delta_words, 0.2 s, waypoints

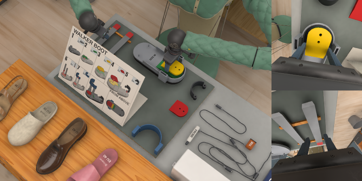R -130 1600 1195, 27 91 32, -77 0 63, 48. L 214 1576 1002, 0 100 0, -63 0 -77, 69. Camera 1673, 2 88 48, 100 -2 0

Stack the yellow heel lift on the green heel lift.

R right 0 L left 1 down 1 close 9
